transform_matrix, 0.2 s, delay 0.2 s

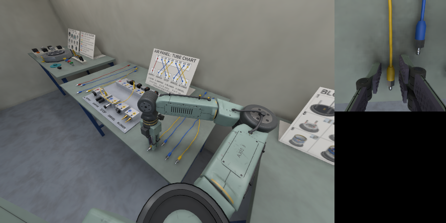R 497 185 842, -13 -2 -99, -34 -94 7, 27. Base. Camera 234 25 1354, 69 21 -69, 30 -95 0
matrix: 0.931 -0.340 -0.130 0.497 -0.346 -0.938 -0.023 0.185 -0.114 0.067 -0.991 0.842; gripper: 0.027
base: 0.000 0.000 0.000

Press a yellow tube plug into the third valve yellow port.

matrix: 0.932 -0.341 -0.126 0.498 -0.347 -0.937 -0.027 0.185 -0.108 0.069 -0.992 0.837; gripper: 0.000
